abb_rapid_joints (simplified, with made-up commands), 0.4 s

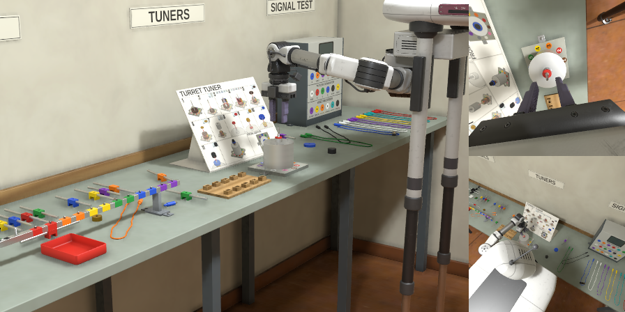R joints -104 100 79 115 76 95 77, 548 304 176, 0 0 -100, -100 0 0, 35. Torso joints 568. Base. Camera -793 2336 659, 58 -78 -24, -80 -60 -1
MoveAbsJ [-103.5,100.1,79.3,115.0,76.2,95.1,77.0], v10, fine, tool0;
g_MoveTo 34.9;
Set_torso [567.9];
Set_base [0.0,0.0,0.0];

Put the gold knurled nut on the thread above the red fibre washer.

MoveAbsJ [-103.5,100.0,79.3,114.8,76.1,95.1,77.1], v10, fine, tool0;
Set_base [0.0,1.9,0.0];
